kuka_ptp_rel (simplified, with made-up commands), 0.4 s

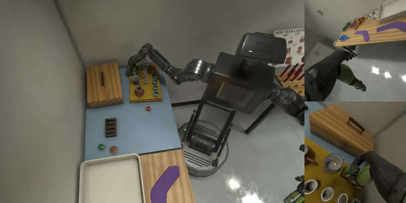R joints -25 21 110 90 41 -86 -35, -83 -699 96, 1 0 -100, 47 -88 1, 35, tips 15 20 124, 24 70 126, 6 70 125, -10 43 56, -22 42 50. L joints 47 69 -16 117 78 -91 17, 434 337 344, 0 1 -100, -96 29 1, 96, tips 15 12 123, 21 -106 124, 4 -106 125, -13 -107 122, -28 -104 102. Torso joints 461. Base. Camera 800 -146 1236, -50 -22 -84, -41 91 0

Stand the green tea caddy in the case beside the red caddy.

R: PTP_REL {A1 2.04, A2 -4.20, A3 -0.62, A4 6.12, A5 -1.09, A6 4.01, A7 -1.64}
R: GRIP(20.2)
